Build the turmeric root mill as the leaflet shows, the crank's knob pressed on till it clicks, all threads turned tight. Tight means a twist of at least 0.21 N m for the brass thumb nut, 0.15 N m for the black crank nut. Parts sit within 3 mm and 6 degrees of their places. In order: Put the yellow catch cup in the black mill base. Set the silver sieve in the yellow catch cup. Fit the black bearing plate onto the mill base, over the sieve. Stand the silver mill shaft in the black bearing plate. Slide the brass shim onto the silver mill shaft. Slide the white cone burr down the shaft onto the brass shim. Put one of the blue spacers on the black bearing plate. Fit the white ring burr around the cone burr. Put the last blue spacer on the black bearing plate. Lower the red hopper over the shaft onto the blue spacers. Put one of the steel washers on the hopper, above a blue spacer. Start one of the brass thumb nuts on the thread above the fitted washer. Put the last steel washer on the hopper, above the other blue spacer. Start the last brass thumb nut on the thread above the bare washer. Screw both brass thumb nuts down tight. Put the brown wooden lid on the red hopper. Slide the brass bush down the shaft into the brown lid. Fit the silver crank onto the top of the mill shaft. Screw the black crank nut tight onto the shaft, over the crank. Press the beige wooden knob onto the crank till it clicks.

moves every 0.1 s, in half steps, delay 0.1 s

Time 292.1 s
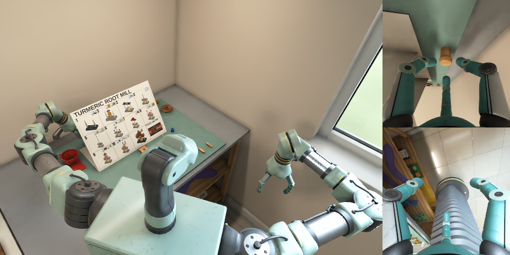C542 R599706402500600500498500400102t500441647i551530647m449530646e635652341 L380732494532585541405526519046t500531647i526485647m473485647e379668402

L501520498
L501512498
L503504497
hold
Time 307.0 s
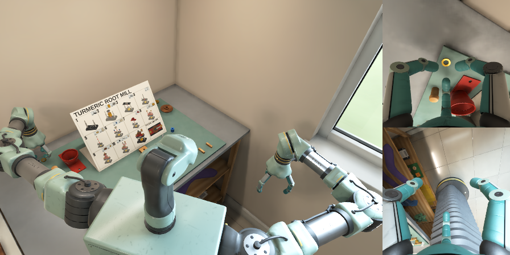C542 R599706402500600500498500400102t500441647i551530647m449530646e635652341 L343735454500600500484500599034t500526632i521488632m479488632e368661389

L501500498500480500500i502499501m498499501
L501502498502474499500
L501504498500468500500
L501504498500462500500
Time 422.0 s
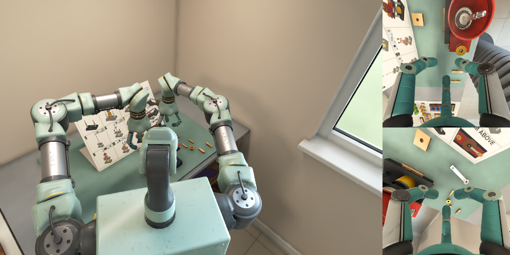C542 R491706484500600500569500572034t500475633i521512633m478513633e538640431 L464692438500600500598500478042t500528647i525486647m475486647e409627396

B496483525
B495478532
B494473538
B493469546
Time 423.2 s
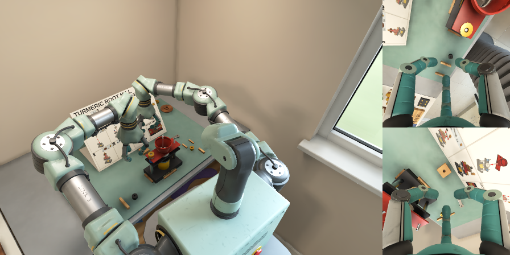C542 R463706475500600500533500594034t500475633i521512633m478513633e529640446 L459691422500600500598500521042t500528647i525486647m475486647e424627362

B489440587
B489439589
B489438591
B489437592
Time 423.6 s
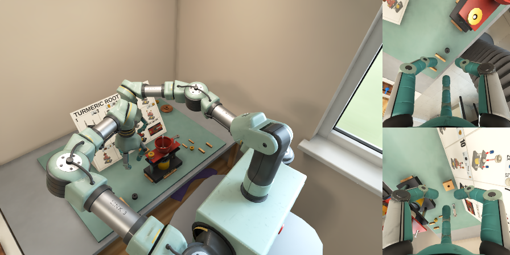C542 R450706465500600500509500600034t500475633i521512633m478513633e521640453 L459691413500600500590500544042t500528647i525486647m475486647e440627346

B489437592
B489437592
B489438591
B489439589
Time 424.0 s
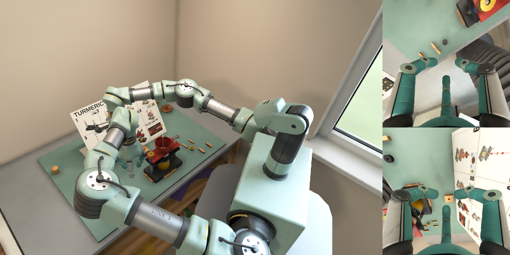C542 R440706452500600500483500599034t500475633i521512633m478513633e511640458 L461691403500600500575500566042t500528647i525486647m475486647e460627334

B489441586
B489442584
B490445580
B490448576
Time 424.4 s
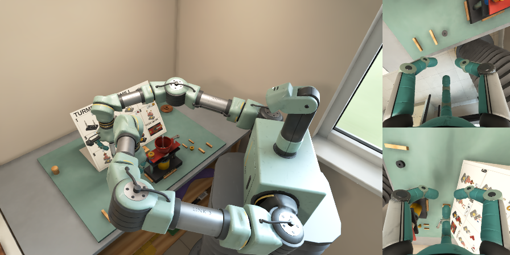C542 R433706437500600500460500592034t500475633i521512633m478513633e501640460 L466691395500600500558500582042t500528647i525486647m475486647e481627327

B491451572
B491454567
B492458562
B492462556
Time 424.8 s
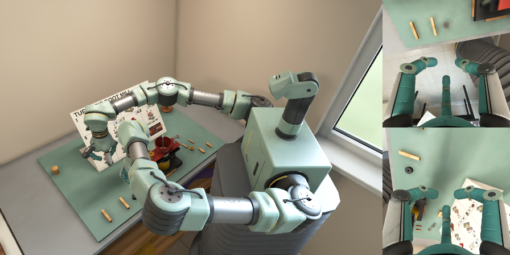C542 R430706424500600500443500582034t500475633i521512633m478513633e492640460 L471691389500600500540500591042t500528647i525486647m475486647e500627326

B493466550
B493471543
B494476536
B495481529
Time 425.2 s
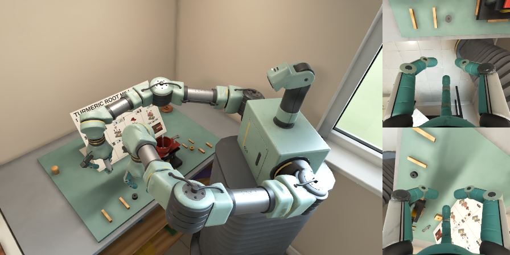C542 R430706415500600500432500574034t500475633i521512633m478513633e486640459 L475691386500600500528500596042t500528647i525486647m475486647e513627327

B497485521
B498490514
B499495507
hold
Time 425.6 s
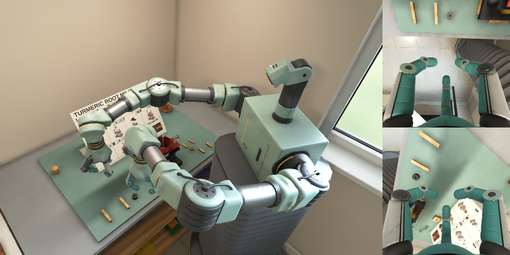C542 R430706412500600500428500570034t500475633i521512633m478513633e483640458 L476691385500600500522500597042t500528647i525486647m475486647e519627328

hold
R510492514500506500500
R514486534500512500500
R520476565500522500500
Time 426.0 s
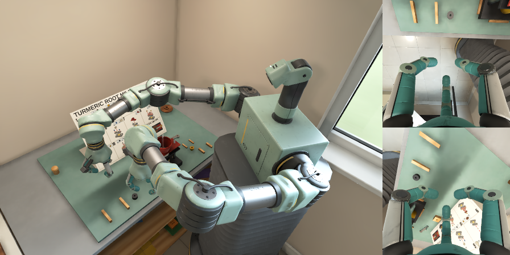C542 R431706412500600500430500571034t500475633i521512633m478513633e483640459 L476692384500600500522500598042t500528647i525486647m475486647e519627329

R526468586500528500500
R532458614500538500500
R536452629500544500500
R541450640500550500500
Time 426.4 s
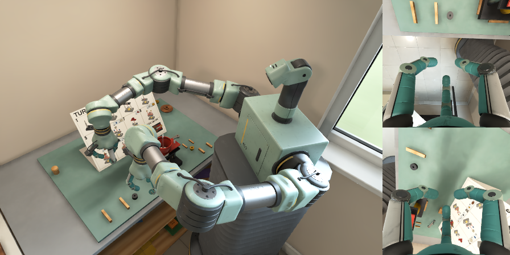C542 R434700428500600500444500583034t500475633i521512633m478513633e484636475 L476691385500600500522500597042t500528647i525486647m475486647e519627329

R542448642500550500500
R542448642500552500500
R540448643499550498500
R540448643499550498500
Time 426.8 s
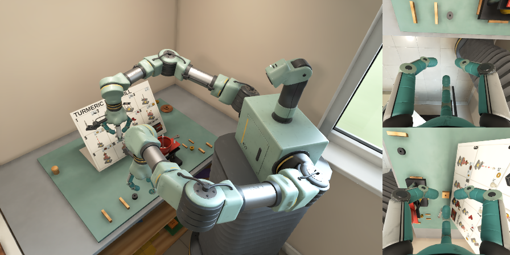C542 R441692453499600500472500596034t500475633i521512633m478513633e491630500 L476691385500600500522500597042t500528647i525486647m475486647e519627329

R540448643501550498500
R542448642502550499500
R542448642502552499500
R542446642500550500500
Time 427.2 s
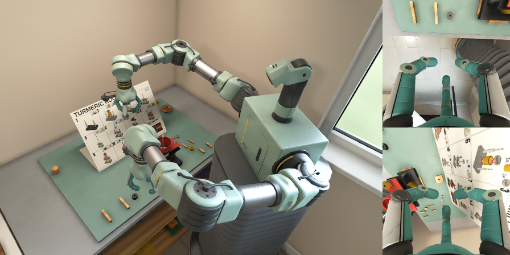C542 R447683479500600500502500600034t500475633i521513633m478513633e503627519 L476692385500600500522500597042t500528647i525486647m475486647e519627328

R541446640500550500500
R539448641500550500500
R540450643502552499500
R539456645502558499500
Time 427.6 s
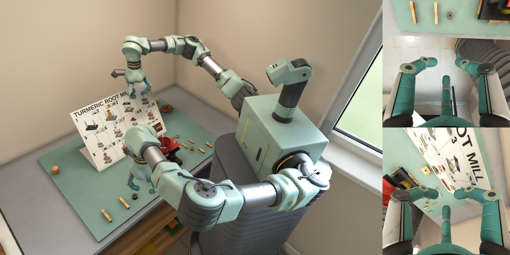C542 R453674504499600499533501595034t500475633i521513633m478513633e516626533 L477691385500600500522500597042t500528647i525486647m475486647e519627328

R537464646502564499500
R533480649502566499500
R530494652501564498500
R524512651502564499500
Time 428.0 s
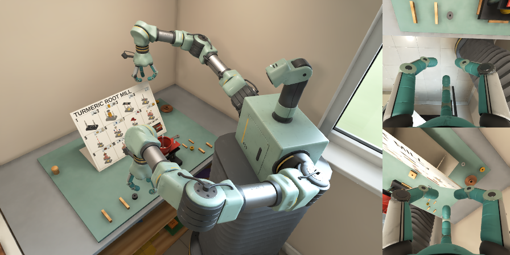C542 R459669531499600499566501576034t500475633i521513633m478513633e526628541 L477691385500600500522500597042t500528647i525486647m475486647e519627328

R521528648502568499500
R515558635502572499500
R510584616502570499500
R503614576502554499500
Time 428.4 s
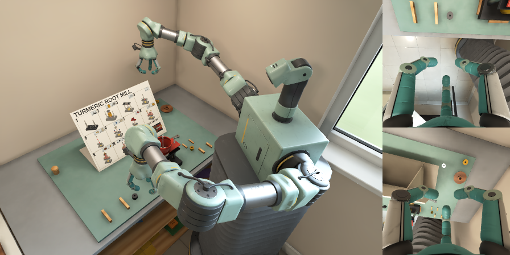C542 R462676556500600499591500542034t500475633i521513633m478513633e530632545 L476691385500600500522500597042t500528647i525486647m475486647e519627328

R496634538502534501500
R493648506502518501500
R490650488501512502500
R490648478501510502500
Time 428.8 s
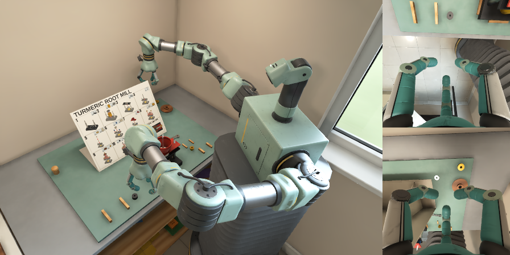C542 R460701564500600500598499522034t500475633i521513633m478513633e529642546 L476692385500600500522500597042t500528647i525486647m475486647e519627328

R488642472501508502500
R487626468
R487604468
R491574474
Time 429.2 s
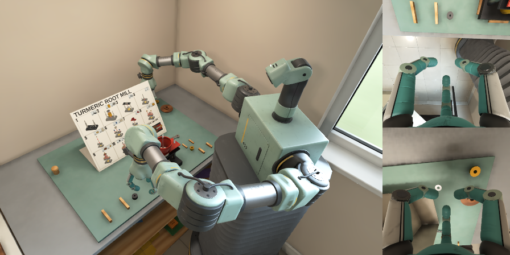C542 R458726559501600500598499517034t500475633i521513633m478513633e526650545 L476691385500600500522500597042t500528647i525486647m475486647e519627328

R495548481
R499524490
hold
hold
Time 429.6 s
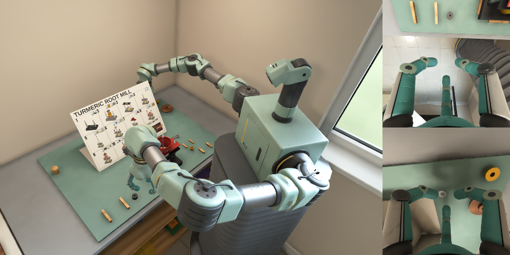C542 R456735556500600500598500518034t500475633i521513633m478513633e523653543 L476692385500600500522500597042t500528647i525486647m475486647e519627328

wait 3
R503494495
hold
R505494495
hold
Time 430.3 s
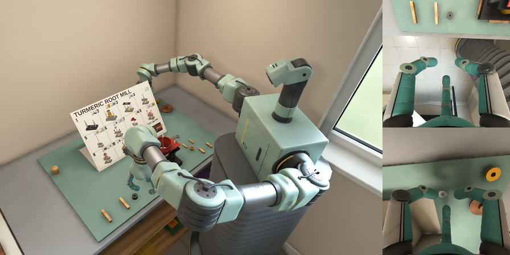C542 R456735556500600500598500518034t500475633i521513633m478513633e523653543 L476691385500600500522500597042t500528647i525486647m475486647e519627328

R503494497
hold
hold
R504504493t500499500i501500500m499500500
R505516488
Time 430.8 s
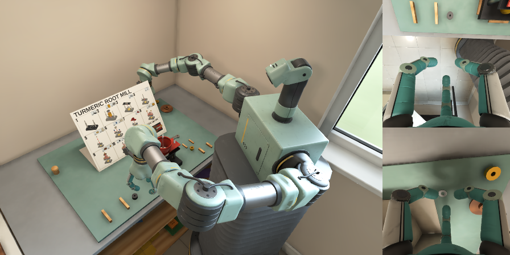C542 R456734556500600500598500518034t500475633i521513633m478513633e523653543 L476692385500600500522500597042t500528647i525486647m475486647e519627328

R504530484
R503536482
R503534482
R504528486
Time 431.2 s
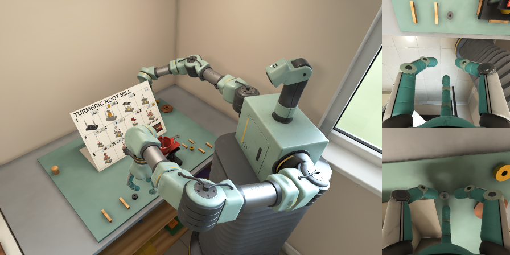C542 R457740554500600500598500518035t500474633i522513633m477513633e522655542 L476691385500600500522500597042t500528647i525486647m475486647e519627328

R504520491
R505512495
R503504497
hold
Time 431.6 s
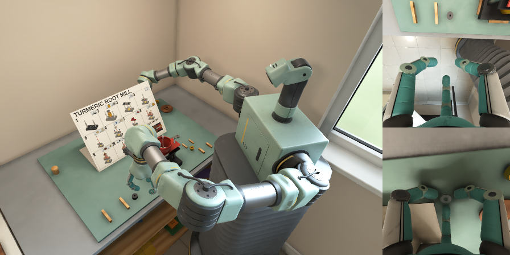C542 R457744552500600500598500518035t500474633i522512633m478513633e521657542 L476691385500600500522500597042t500528647i525486647m475486647e519627328

Ri500501500
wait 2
Rt500505500i496498500m504498500
hold
Ri496498500
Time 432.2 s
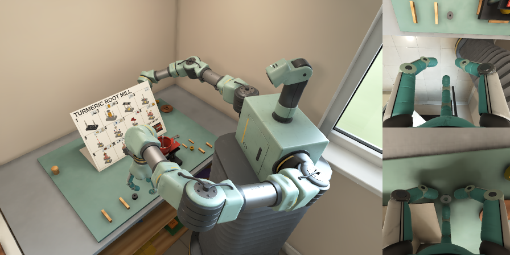C542 R457744552500600500598500518034t500475633i522513632m478513632e521657541 L476691385500600500522500597042t500528647i525486647m475486647e519627328

Rt500503500i496498500m504498500
Rt500503500i496498500m504498500
Rt500503500i496498500m504497500
Rt500504500i496497500m504497500
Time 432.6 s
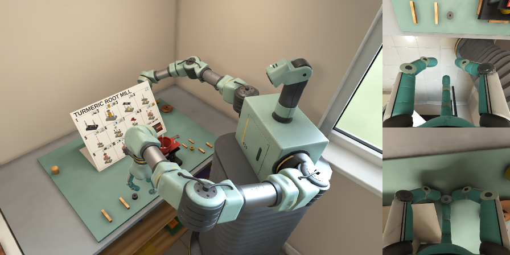C542 R456744552500600500598500518024t500480633i517510632m483510632e521657541 L476692385500600500522500597042t500528647i525486647m475486647e519627328

Rt500504500i496497500m504497500
Rt500504500i496497500m504498500
Rt500504500i498499500m502499500
Rt500500499i498499499m502499499
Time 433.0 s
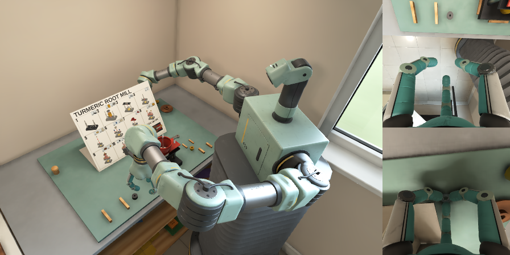C542 R456744552500600500598500518015t500484633i513507633m486508633e521657541 L477691385500600500522500597042t500528647i525486647m475486647e519627328

Rt500502497i495497496m505497496
R504494501e490498494
R505484503t500503498e491492496
R505468511t500504498m506498497
